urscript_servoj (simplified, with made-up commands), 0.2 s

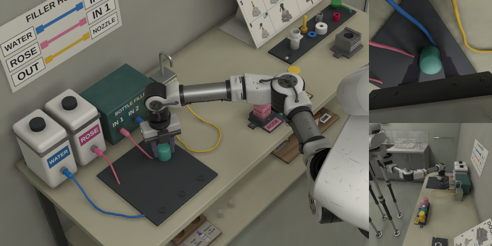R joints 54 92 -93 86 -88 88 -106, 802 -108 33, -1 0 -100, -67 -75 0, 41. Torso joints 632. Base. Camera 32 884 1426, 40 -58 -72, -86 -51 -7
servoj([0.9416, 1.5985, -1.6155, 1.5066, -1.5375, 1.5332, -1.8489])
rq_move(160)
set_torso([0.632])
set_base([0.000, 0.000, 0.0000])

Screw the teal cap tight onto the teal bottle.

servoj([0.9429, 1.6159, -1.6004, 1.5081, -1.5214, 1.5491, -1.8486])
rq_move(183)
set_base([0.000, 0.000, 0.0001])
